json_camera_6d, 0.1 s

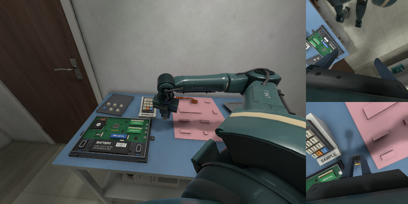R 65 67 560, 9 64 76, 94 20 -27, 20. L -305 24 55, 0 81 58, -77 37 -52, 110. Base. Head -40 36. Camera 450, 0 -81 -58
{"right": {"position": [0.065, 0.067, 0.560], "rotation": [0.328, -0.743, 0.583, 0.941, 0.200, -0.275], "gripper": 0.020}, "left": {"position": [-0.305, 0.024, 0.055], "rotation": [0.642, 0.446, -0.624, -0.767, 0.373, -0.523], "gripper": 0.110}, "base": [0.000, 0.000, 0.000], "head": [-0.697, 0.620]}

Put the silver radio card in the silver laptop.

{"right": {"position": [0.005, 0.071, 0.553], "rotation": [0.034, -0.775, 0.631, 0.999, 0.028, -0.019], "gripper": 0.010}, "left": {"position": [-0.305, 0.024, 0.055], "rotation": [0.642, 0.445, -0.624, -0.767, 0.374, -0.522], "gripper": 0.110}, "base": [0.000, 0.000, 0.000], "head": [-0.696, 0.620]}
